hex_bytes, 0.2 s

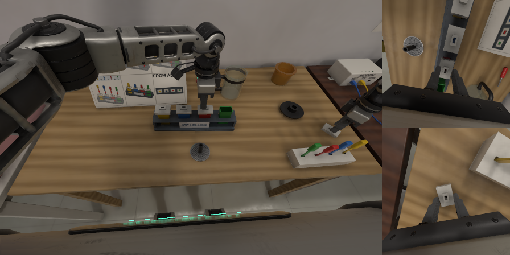R 577 489 323, 0 100 0, -75 0 -66, 34. L 42 390 363, 0 100 0, -1 0 100, 28. Base. Head -4 57. Camera 527, 0 84 55, 100 0 0

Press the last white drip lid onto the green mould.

8037FC8787F47F87F3B12A1E80976F800800800BF1800800800800800
